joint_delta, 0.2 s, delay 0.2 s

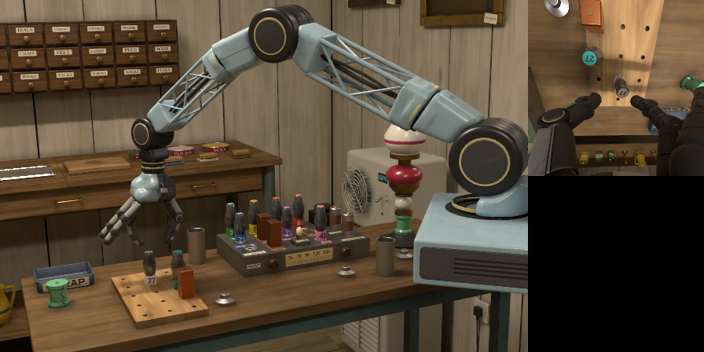R joints 8 57 -6 70 9 52 -59, 890 -159 146, 4 3 -100, 75 66 5, 50, tips 0 -38 176, 30 125 157, 0 36 178, -30 125 157. Torso joints 562. Base. Camera 44 1346 669, 33 -92 -21, -94 -33 -3

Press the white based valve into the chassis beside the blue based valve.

R493510502485501501509501t500500500m500500500r500499500
